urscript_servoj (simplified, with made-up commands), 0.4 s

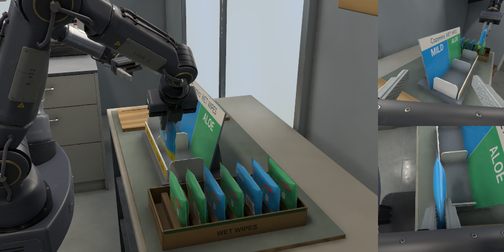R joints -10 24 3 106 19 49 90, 427 -33 206, -1 58 -81, 100 1 -1, 12. L joints 79 45 40 72 32 88 61, 441 456 203, 46 -87 -19, -88 -47 0, 110. Torso joints 504. Base. Camera 234 -1009 611, 23 90 -38, 97 -25 -2
right: servoj([-0.1697, 0.4103, 0.0585, 1.8480, 0.3272, 0.8587, 1.5791])
right: rq_move(227)
left: servoj([1.3788, 0.7878, 0.7007, 1.2562, 0.5578, 1.5377, 1.0600])
left: rq_move(1)
set_torso([0.504])
set_base([0.000, 0.000, 0.0000])

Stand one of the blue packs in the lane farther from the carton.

right: servoj([-0.3592, 0.5976, 0.0638, 1.6515, 0.3052, 0.8003, 1.7781])
right: rq_move(229)
